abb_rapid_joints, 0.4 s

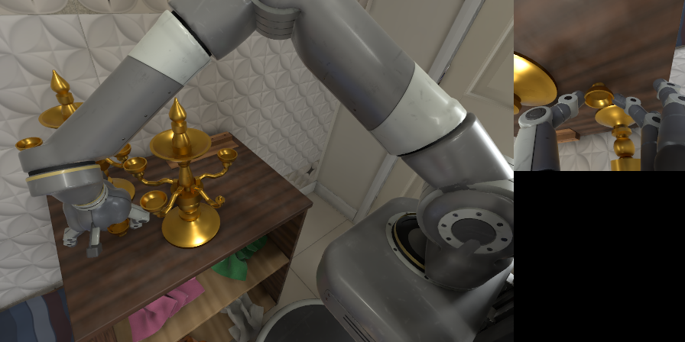R joints -19 53 42 96 -89 66 13, 541 406 61, 36 -12 -93, 40 91 4, 43, tips 0 -35 175, 30 95 176, 0 31 177, -30 101 174. Torso joints 736. Base. Camera 57 399 571, 59 -50 -63, -59 -80 8
MoveAbsJ [-19.0,52.9,42.0,95.6,-89.0,65.7,12.5], vmax, fine, tool0;
g_MoveTo 42.6;
Set_thumb [0.0,-34.9,175.3];
Set_index [30.3,94.7,176.1];
Set_middle [0.0,31.0,177.4];
Set_ring [-30.3,101.1,174.1];
Set_torso [736.1];
Set_base [0.0,0.0,0.0];

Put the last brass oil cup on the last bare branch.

MoveAbsJ [-21.8,45.6,47.1,99.6,-85.7,72.6,13.4], vmax, fine, tool0;
g_MoveTo 27.6;
Set_thumb [0.0,-20.4,171.5];
Set_index [30.3,94.5,176.2];
Set_middle [0.0,9.9,170.9];
Set_ring [-30.3,100.7,174.3];
Set_base [0.1,0.0,0.0];
